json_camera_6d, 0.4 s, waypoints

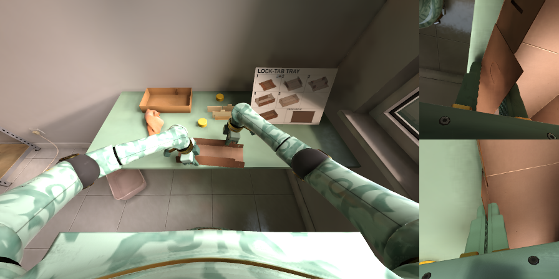R 90 16 719, -19 59 79, -4 80 -60, 1. L -65 105 684, 28 56 78, 2 -81 58, 21. Base. Head 0 54. Camera 1393, 0 -58 -81
{"right": {"position": [0.090, 0.016, 0.719], "rotation": [0.982, 0.143, 0.126, -0.039, 0.798, -0.601], "gripper": 0.001}, "left": {"position": [-0.065, 0.105, 0.684], "rotation": [-0.961, 0.147, 0.233, 0.017, -0.813, 0.582], "gripper": 0.021}, "base": [0.000, 0.000, 0.000], "head": [0.000, 0.948]}

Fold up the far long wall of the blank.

{"right": {"position": [0.090, 0.017, 0.719], "rotation": [0.982, 0.130, 0.139, -0.020, 0.795, -0.606], "gripper": 0.000}, "left": {"position": [-0.044, 0.110, 0.654], "rotation": [-0.917, 0.227, 0.328, 0.018, -0.798, 0.602], "gripper": 0.044}, "base": [0.000, 0.000, 0.000], "head": [0.000, 0.948]}
